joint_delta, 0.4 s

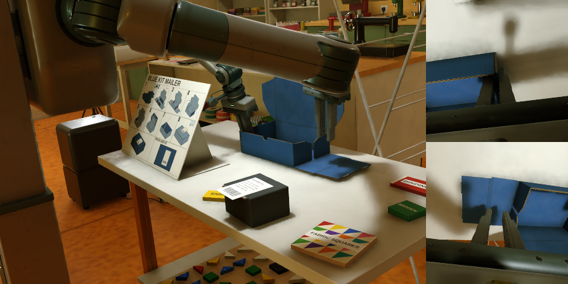R joints 67 30 -75 83 70 -79 47, 706 -142 107, 12 16 -98, -7 99 15, 24. L joints 88 27 -124 95 66 -52 85, 660 166 31, 26 0 -97, -7 100 -1, 9. Torso joints 775. Base. Camera -246 -1100 516, 49 82 -29, 84 -54 -10

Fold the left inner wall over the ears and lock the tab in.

R427599580416658556275500 L496529503508501550489491 T501 B500500500
